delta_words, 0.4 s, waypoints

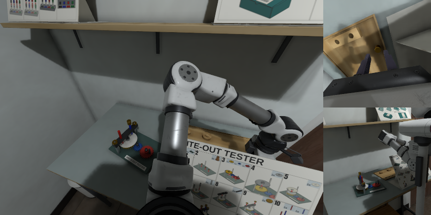R 387 498 234, 0 100 1, -43 1 -90, 38. Base. Camera 1474, 0 63 78, 100 0 0

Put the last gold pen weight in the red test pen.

R left 2 down 49 near 3 tipaway 0 B500500500
